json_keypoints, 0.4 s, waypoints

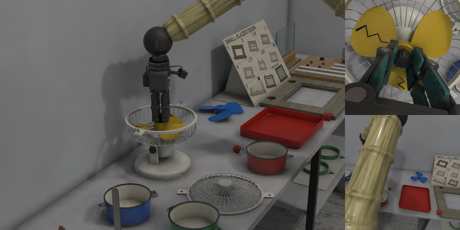R 843 -170 187, 0 -1 -100, -23 97 -1, 26. Camera 294 1286 822, 31 -87 -38, -95 -32 -2
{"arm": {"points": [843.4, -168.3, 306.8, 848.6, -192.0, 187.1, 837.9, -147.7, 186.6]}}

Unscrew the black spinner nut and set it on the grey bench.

{"arm": {"points": [844.4, -169.8, 305.4, 860.7, -178.3, 185.4, 827.5, -163.2, 185.4]}}
